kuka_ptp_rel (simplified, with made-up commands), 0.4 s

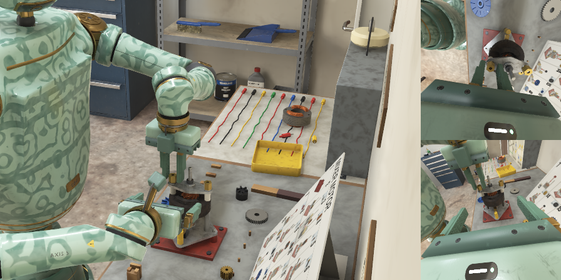R joints 63 60 -67 103 -54 62 -98, 455 -135 192, -4 95 -30, 100 4 0, 110. L joints 80 13 -70 106 130 -140 -133, 408 10 169, 0 -1 -100, 100 -8 0, 25. Torso joints 302. Base. Camera 818 -995 823, -27 84 -46, 95 32 2

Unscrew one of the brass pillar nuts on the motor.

L: PTP_REL {A1 0.16, A2 0.12, A3 -0.12, A4 0.19, A5 0.15, A6 -0.10, A7 -0.20}
L: GRIP(10.2)
